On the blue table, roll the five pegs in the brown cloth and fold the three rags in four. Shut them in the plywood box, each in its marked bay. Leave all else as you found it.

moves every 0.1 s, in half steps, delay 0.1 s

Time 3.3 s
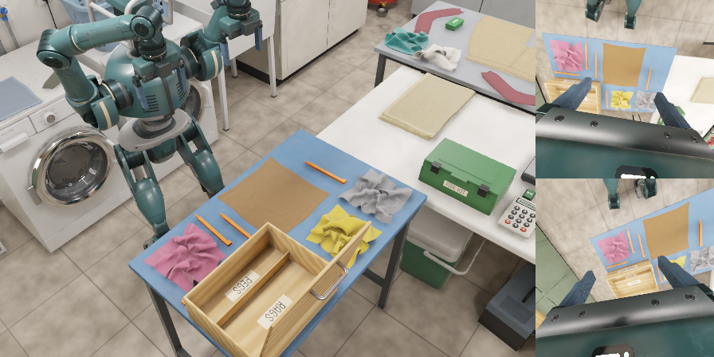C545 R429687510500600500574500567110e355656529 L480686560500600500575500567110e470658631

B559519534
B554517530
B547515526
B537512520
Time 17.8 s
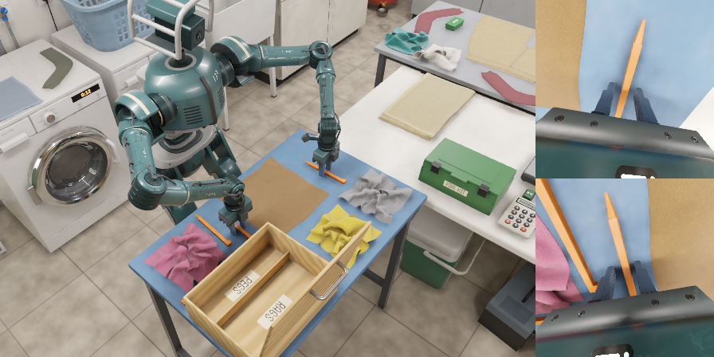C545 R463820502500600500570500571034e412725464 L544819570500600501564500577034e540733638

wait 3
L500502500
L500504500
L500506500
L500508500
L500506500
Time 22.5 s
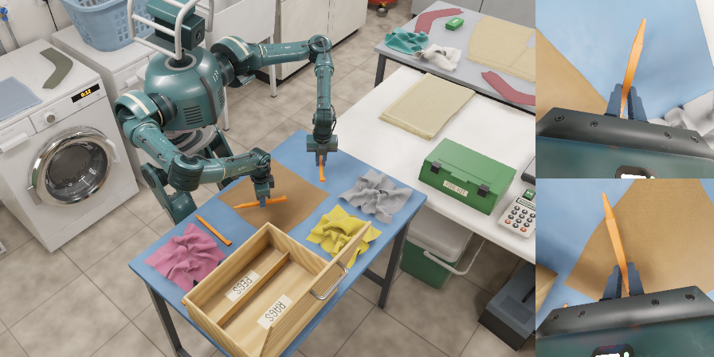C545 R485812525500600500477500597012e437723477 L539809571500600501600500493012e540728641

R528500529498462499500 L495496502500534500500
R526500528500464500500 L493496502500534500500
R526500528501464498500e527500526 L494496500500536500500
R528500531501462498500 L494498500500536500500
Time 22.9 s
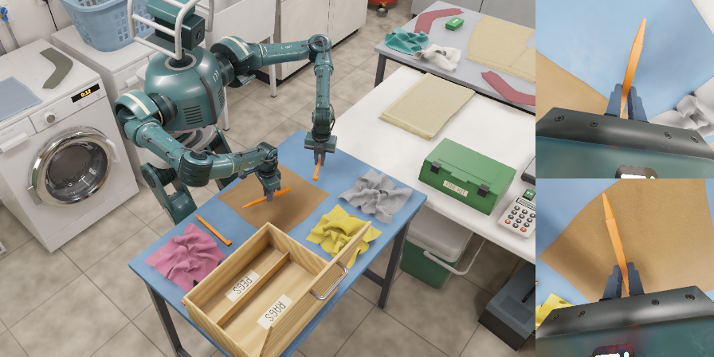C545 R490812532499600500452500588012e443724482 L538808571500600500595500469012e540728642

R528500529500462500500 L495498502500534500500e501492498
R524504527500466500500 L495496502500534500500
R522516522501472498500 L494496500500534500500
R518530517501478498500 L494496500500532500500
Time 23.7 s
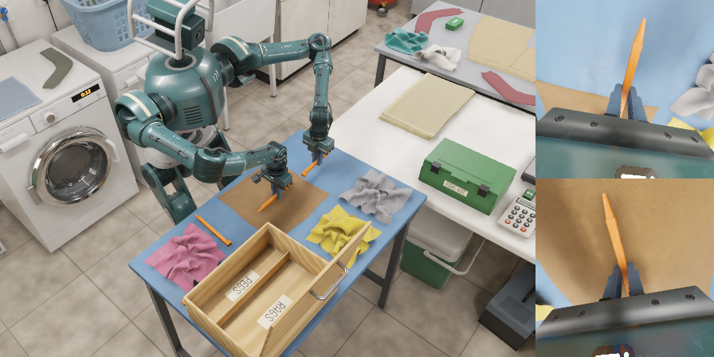C545 R497819539500600500425500567012e451730491 L536807571500600500575501434012e540727642

hold
hold
R500500500500500500510
hold
hold
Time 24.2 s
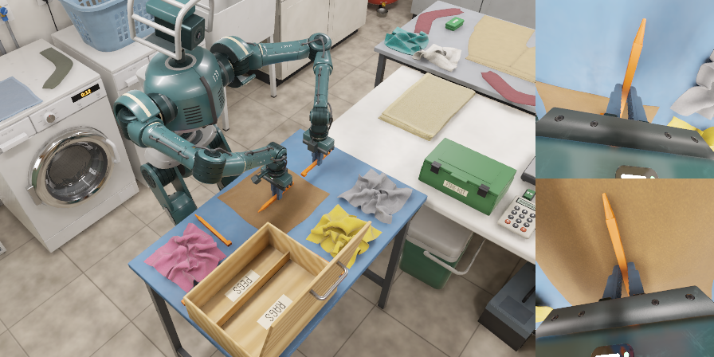C545 R497819539500600500425500567016e451730491 L536807571500600500574501433012e540727642

hold
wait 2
R498486499
R497470497
R491452489
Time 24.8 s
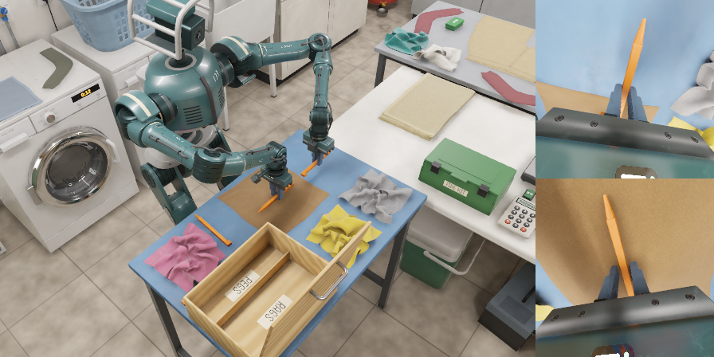C545 R497817539500600500425500567022e450730490 L536807571500600500575501433012e540727642

R482444477498500499500
R470452458499500497500e464454462
R457470439497502497500
R448486423495502496500
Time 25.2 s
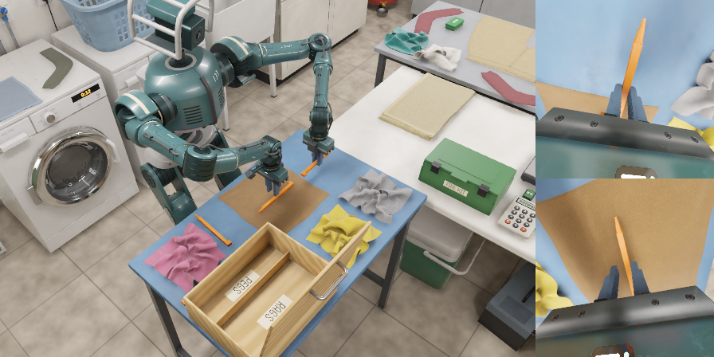C545 R493807533502600499426502567022e446722485 L536807572500600500575501433012e540727642

R445492420495500496500
R443494419495500496500 L496500494
R444494417495502496500e419480451 L489500488
R444494417496502494500e419480460 L475500475
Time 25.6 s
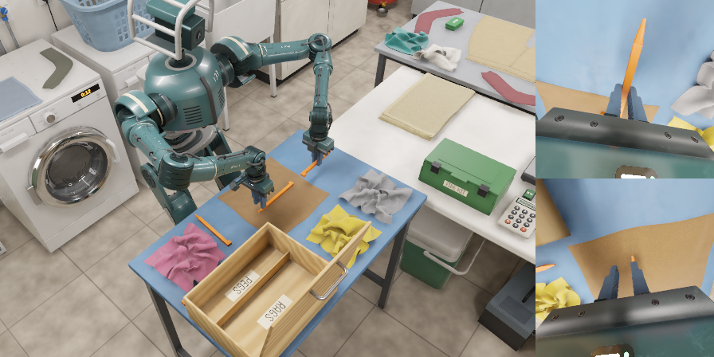C545 R481805516505600496426506567022e431718473 L536807571500600500574501433012e540727642

R444494417496500494500 L464502462
R443494419495500496500 L455504453
R443496419495500496503 L452504450
R445494420496502494500 L450504447e505498436
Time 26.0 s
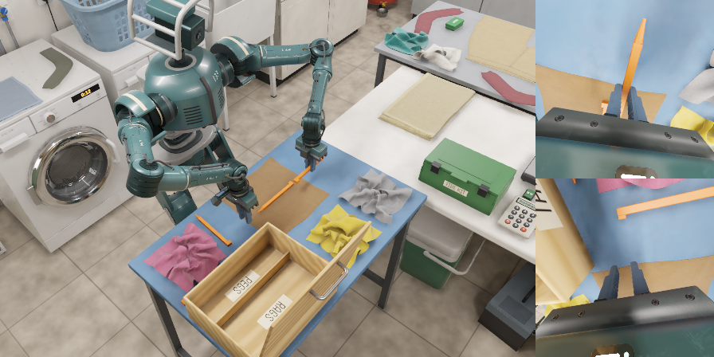C545 R470804499509599493427511567022e413715465 L528808563500600501574500433012e541728634

R444494417496502494500e394512483 L450502447
R442494415495502496500e392516488 L450502447
R441494419495500496500e391522497 L450502447
R443494419493500496500 L450504447
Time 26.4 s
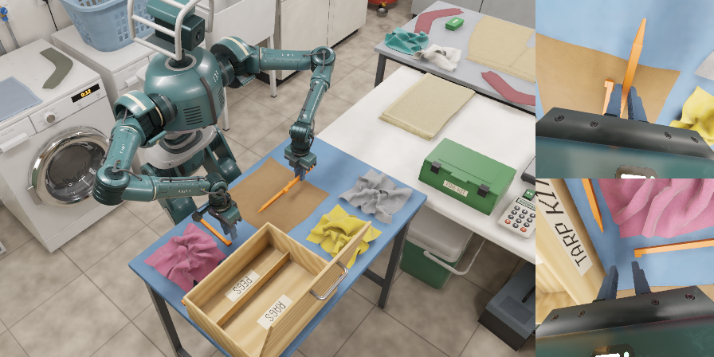C545 R458803482512599490428516568025e391716461 L518808552500600501574500433012e542728620

R444494417494502494500 L450504447
R446494418496502494500e408526517 L450502447
R444494417495502496500 L452504450
R443494419495500496500 L458514456
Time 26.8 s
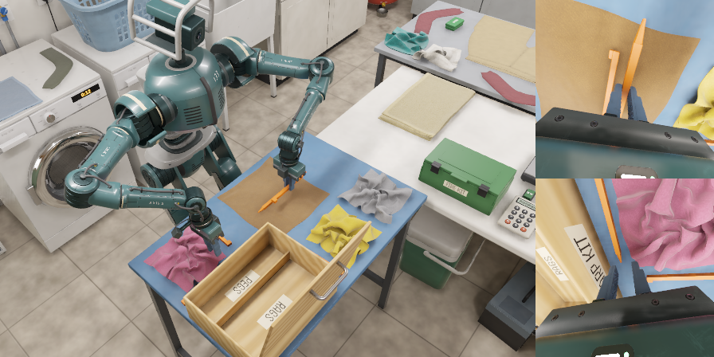C545 R446801465516598486429521567025e370721463 L508809540500600501575500433012e539730606

R451494426495500496500 L469524468
R464496445495500496500 L483524482
R477498463 L494522492
R489498483 L501512498
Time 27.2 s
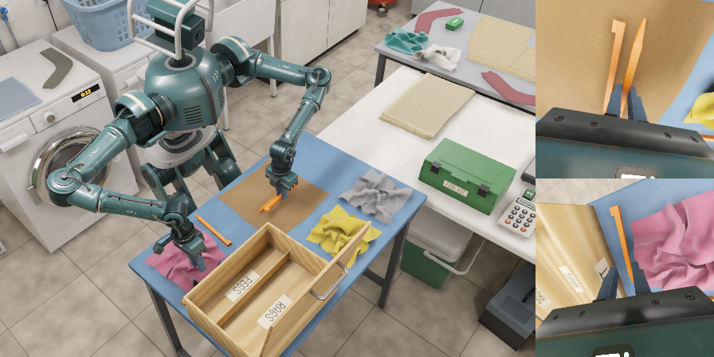C545 R437801451519597483430525567025e356724467 L502813534500600500575500433012e536733597

R496498494
hold
R500500500
R502502501 L500500500
R502510501500502500500 L500502500
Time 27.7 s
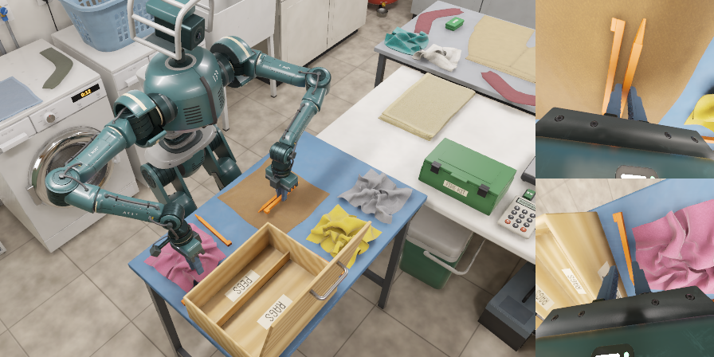C545 R436800450519597483430525567025e355724468 L502814534500600500574500433012e536734596

R503520499 L500506500
R503538497502502501500 L500510500
R508550496 L500514500
R508558494500502500500 L500516500498502499500
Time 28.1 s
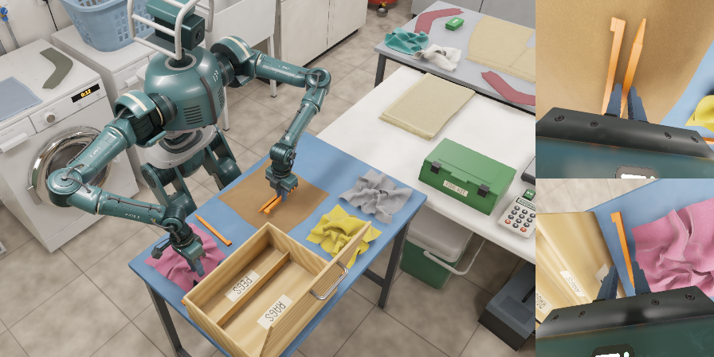C545 R437804449519597483431525568025e357725467 L502815534500600500574500433012e536735596

R509556492500502500500 L498516499
R506544494 L498510499
R506528496 L500506500
R503514499
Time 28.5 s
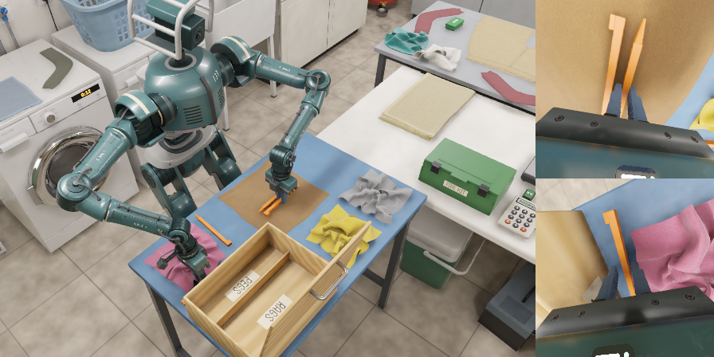C545 R438816448518597484431524568025e363727465 L502819534500600500574499433012e536737596

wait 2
L500500500
hold
R501502498
R501504498
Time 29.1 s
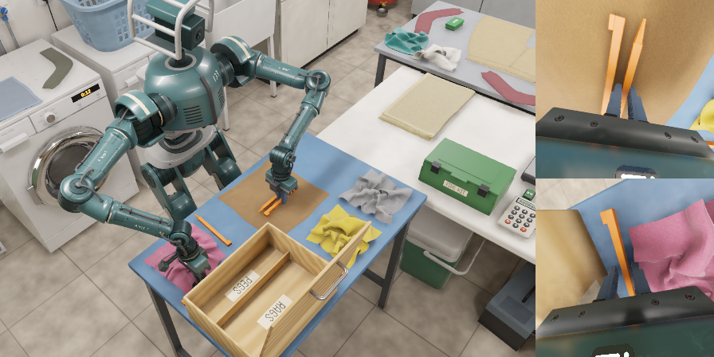C545 R439817448518597484431525568025e363727464 L502819534500600500574499433012e536737596

hold
R501504498
R501506498
R503506499
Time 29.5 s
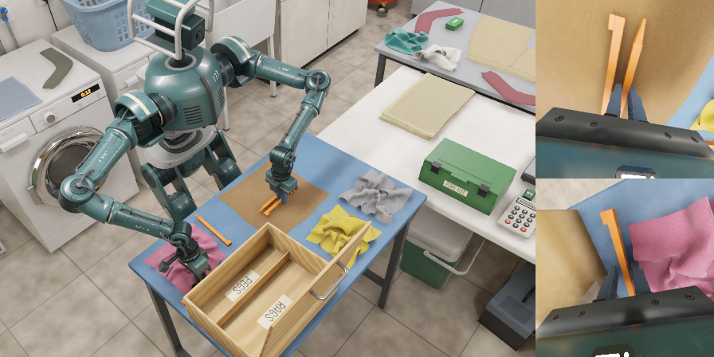C545 R439818448518597484431525568025e364728464 L502819534500600500574499433012e536737596

R500500500
hold
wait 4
R500500500500500500497 L500500500500500500506
R499502502
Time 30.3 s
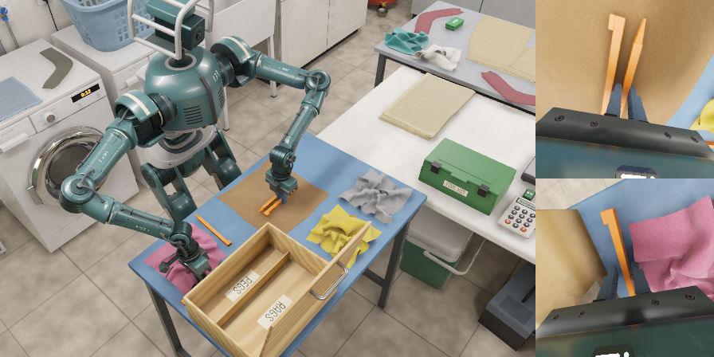C545 R439818448518597484431525568025e364728464 L502819534500600500574499433012e536737596

R499502502500500500495 L500500500500500500510
hold
hold
R498502499500500500495
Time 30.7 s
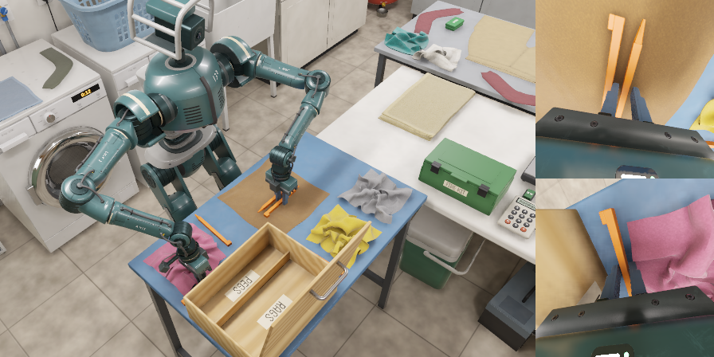C545 R439818448518597484431524568017e364728464 L502819534500600500574499433022e536737596

hold
hold
hold
R500502500
L500500500500500500494
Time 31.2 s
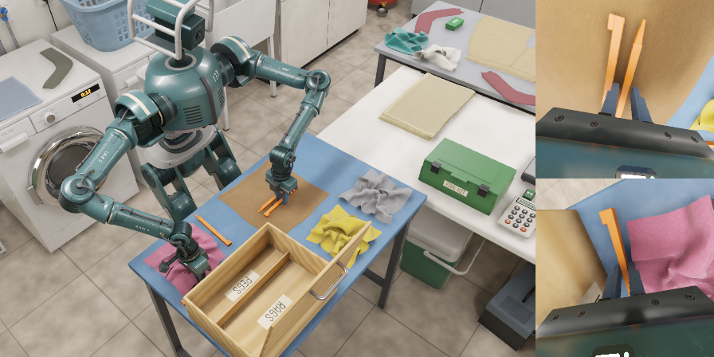C545 R439818448518597483431525568014e364728464 L502819534500600499574499433022e536737596

hold
hold
R500502500500500500495
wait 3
R500502500500500500492
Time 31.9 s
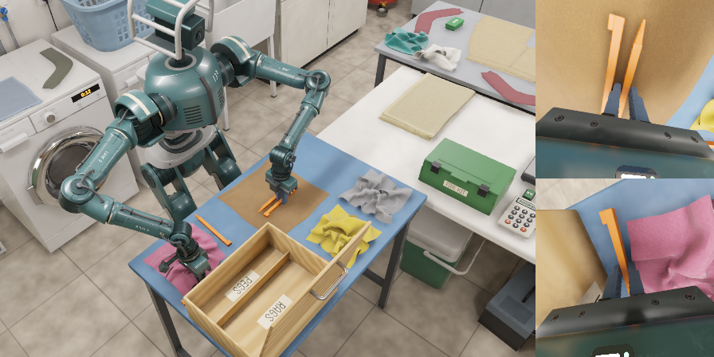C545 R439818448518597483431525568013e364728464 L502819534500600499574499433016e536737596

hold
hold
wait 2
R500500500 L500488500
R499496502 L501474498
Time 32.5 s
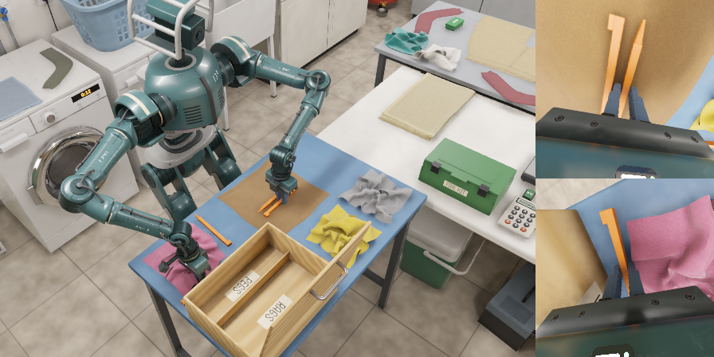C545 R439818448518597483431525568013e364728464 L502819534500600499574499433016e536737596

R497490503 L503460492497494501500
R497482503500500500504 L505454487496488501500
R497476503 L507462479493478502500
R497476503 L507478473490472503503
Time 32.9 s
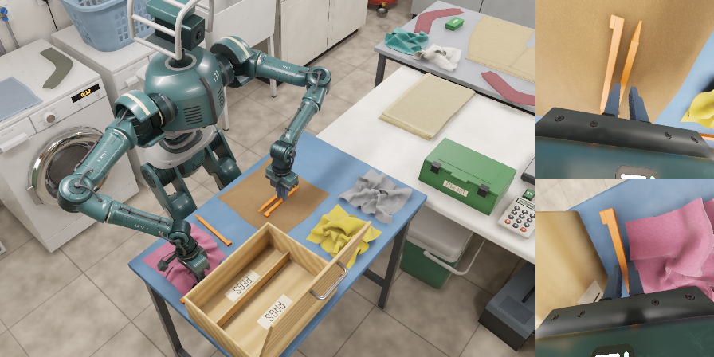C545 R438817448518597483431525568012e362727465 L503812533500600498577498436016e537733597

R497478503 L511488468488468504500
R497478503 L512492466489468502500
R497478503 L512492466489466502500
R496478505 L510492465486466504500e499500497
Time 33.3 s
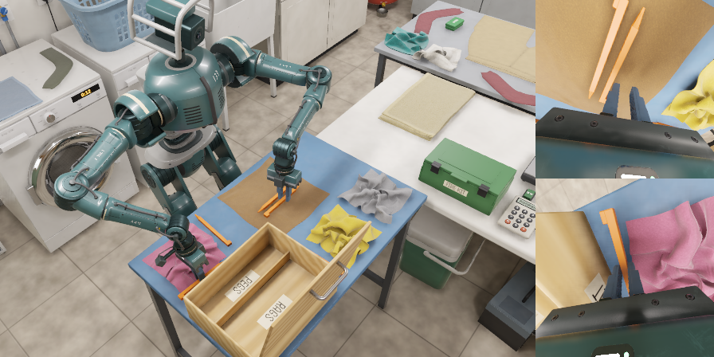C545 R437812449518597483431525568012e360726466 L505808527500600490589496454019e537733597

R496478505 L512492466486466504500
R497478503 L512492466487466502503
R497478503 L511492468489468502500
R494478504 L512490466488468504500
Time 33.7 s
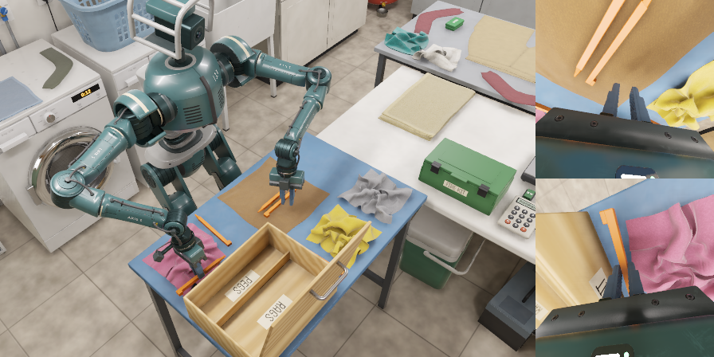C545 R437807450518597483431525568012e357726467 L507806520501598481597494477022e536734597

R496480505 L512490466488466504500
R498482506502500501500 L514490467487466502500
R501486511504500501500 L513490468487468502500
R503490516503500503500 L514490467488468504500
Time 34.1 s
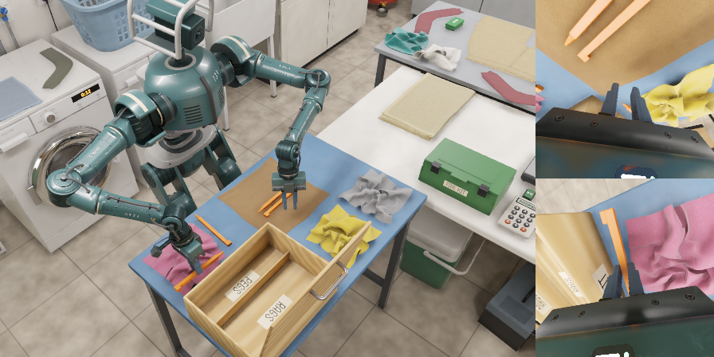C545 R436803451518597484431524569012e355725468 L510804513505596473600496502022e536735595

R506494519504498506500 L512490466488466504500e494498485
R507498522506498506500 L514492467489466502503
R509498522506498506500 L513490468487466502500
R509498522506500506500 L513490468486466504500
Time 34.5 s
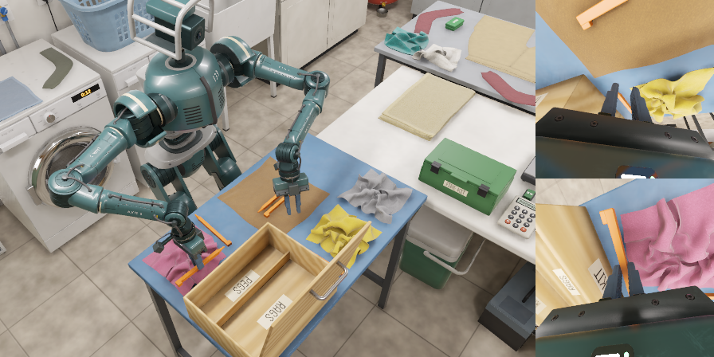C545 R437801454515598487430520569012e357725467 L513803506510594467597499526023e534735592

R509498522506500506500 L513490468488466504500
R507498522506498506500 L515490469489468502500
R507498522506498506500 L513490468489468502500
R509498524506498506500 L513490468487466502500
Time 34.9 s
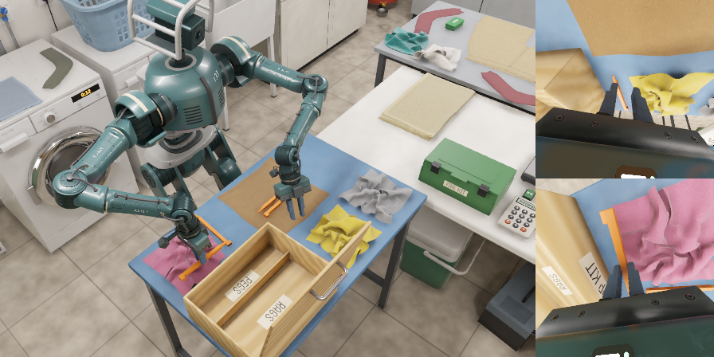C545 R438801459510599491429513569012e361724465 L516800499517591462587504548025e533737589

R507498522504500506500e523488493 L515490467487466502503
R507498522504498506500e523488493 L514492467488468504500
R509496522506498506500 L516496465489470502500
R509498522506498506500 L520502460491474501500
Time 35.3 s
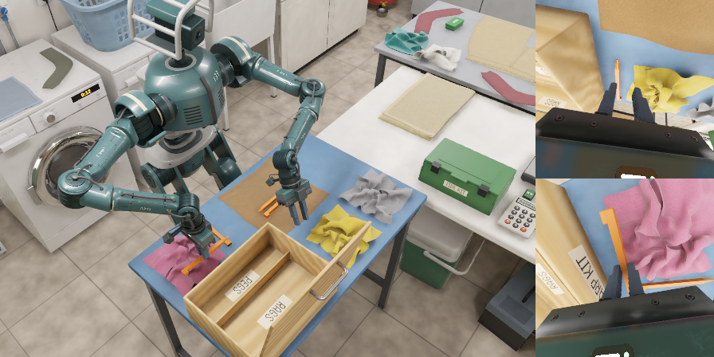C545 R440800464506600495428508569012e365722464 L519798492525588459573511567028e530739585

R508498520506500506500 L526514450493482502500e472508463
R506498519504500506500 L528524444e467510459
R506498515505500504500 L522524453498498499500
R503500510503498503500 L515518467
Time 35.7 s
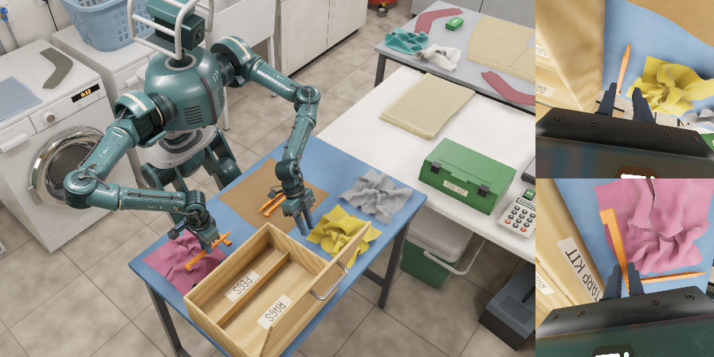C545 R442800468501600499427502568012e370721463 L524801483529586458563515576028e525741578

R501500504 L508508484
L504502495500500500500
hold
hold
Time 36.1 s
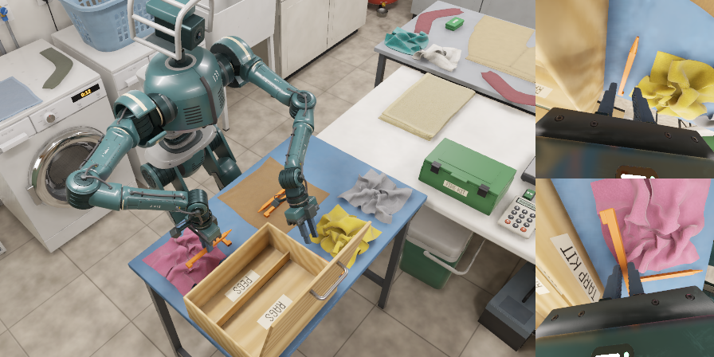C545 R442800469500600500427500568012e371721462 L526803478530586458563515576028e521742574

L501508496
L505516491
L512530483501500498500
L516540478
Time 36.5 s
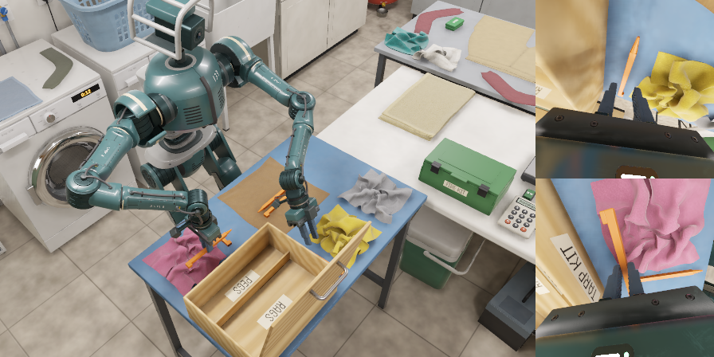C545 R442800469500600500427500568012e371721462 L526805477530586458563515576028e521743573

L515548475503500499500
L514548477503500499497
L510536484
L505524491501500498497
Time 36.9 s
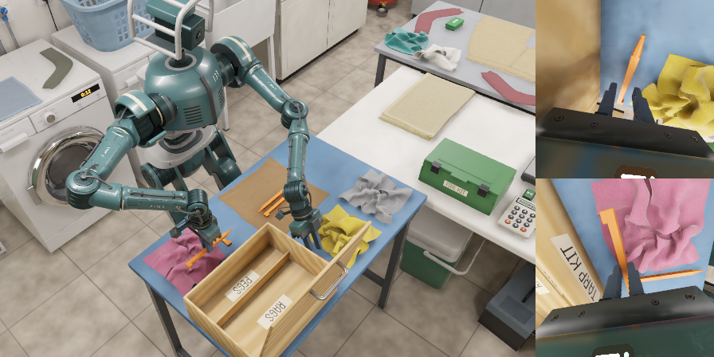C545 R442800469500600500427500568012e371721462 L529814473531586459563513576028e513748568

R502498501 L501510496
hold
hold
R500500500
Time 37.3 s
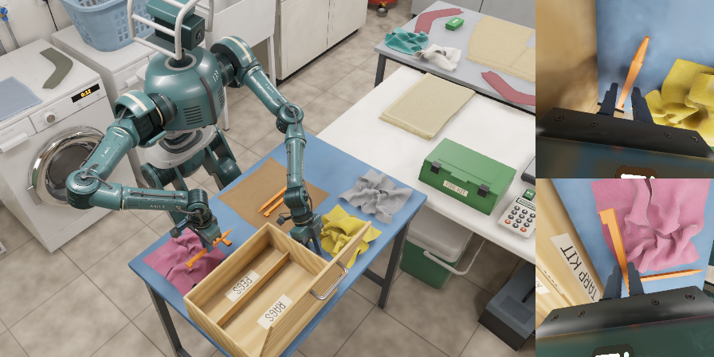C545 R442800469500600500427500568012e371721462 L530817471531586459563513576025e510750566

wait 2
L500502500
L500504500
L500506500
L500506500
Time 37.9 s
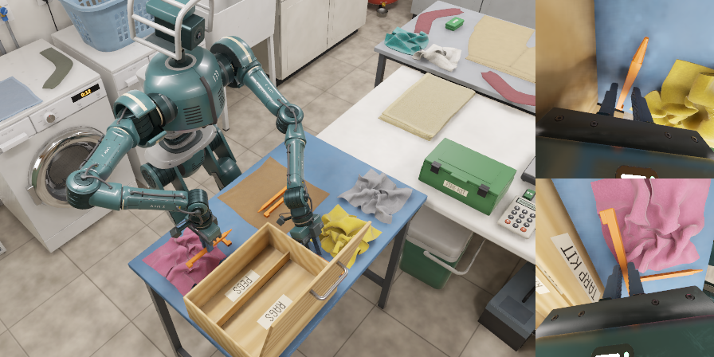C545 R442800469500600500427500568012e371721462 L530817472531586460563513576025e510750566

L500506500
L500506500
L500506500
L500500500
hold
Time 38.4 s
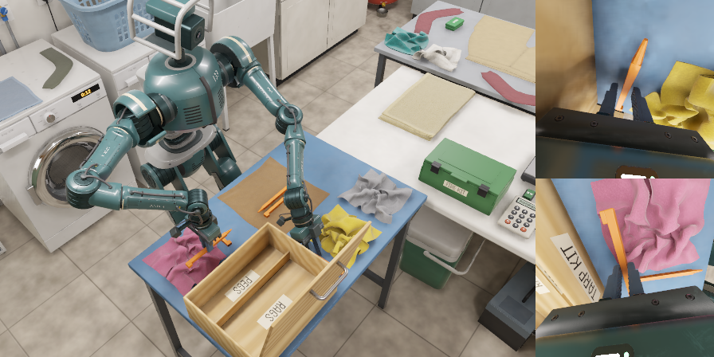C545 R442800469500600500427500568012e371721462 L530818472532586459563513576025e510750566

hold
hold
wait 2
L501500498500500500483
hold
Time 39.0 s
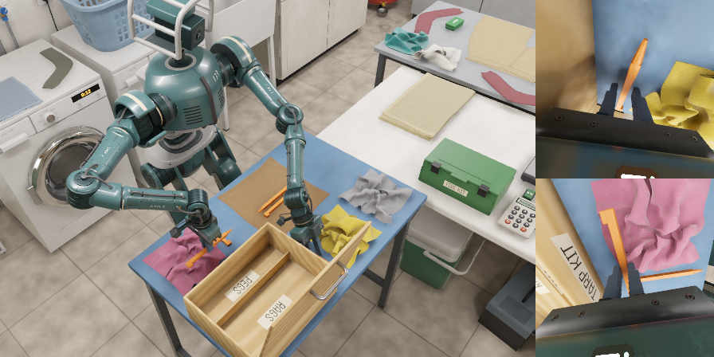C545 R442800469500600500427500568012e371721462 L530818472531586460563513576025e510750566

hold
hold
hold
hold
L499490504499500502496
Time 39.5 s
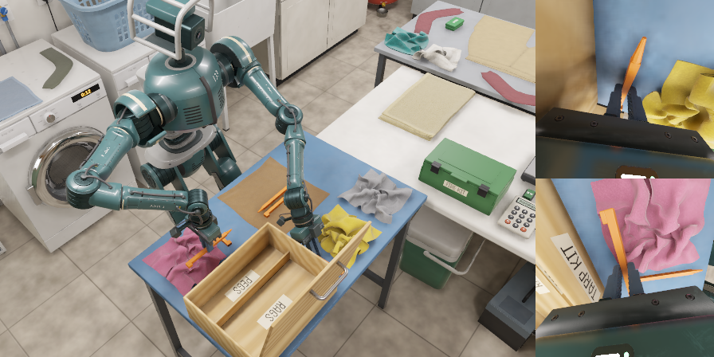C545 R442800469500600500427500568012e371721462 L530818471532586459563513576012e510750566

L500476506
L504454512
L503440516500502500500
L504440525501506498500
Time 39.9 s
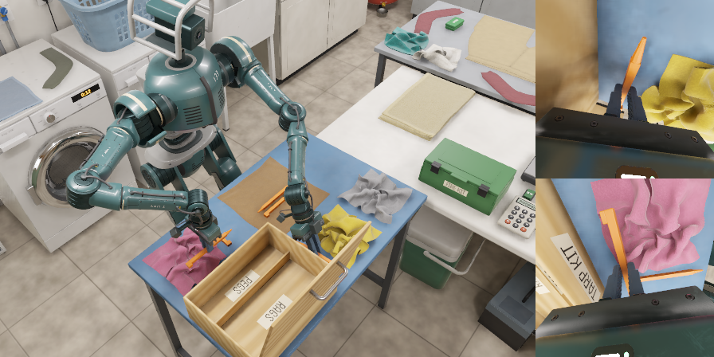C545 R442800469500600500427500568012e371721462 L530813473531586459563514576012e513748568

L504452533501512498500
L505472546499520497500
L507488555499526497500e556486566
L505498559501530498500
